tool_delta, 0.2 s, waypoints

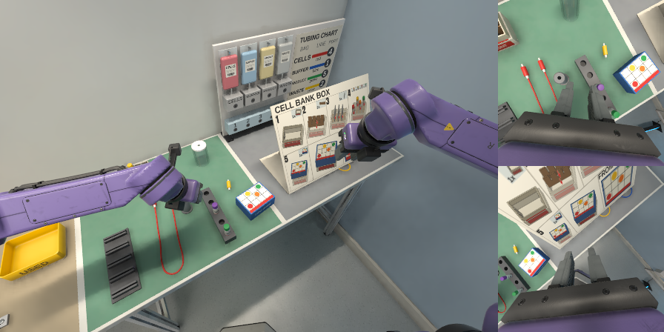R 247 390 387, 1 91 42, 100 0 -1, 28. L -157 499 335, 7 90 44, 99 1 -16, 30. Base. Camera 623, 0 75 66, 100 0 0

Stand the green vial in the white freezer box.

R500500500 L466573496490500519500 B500500500
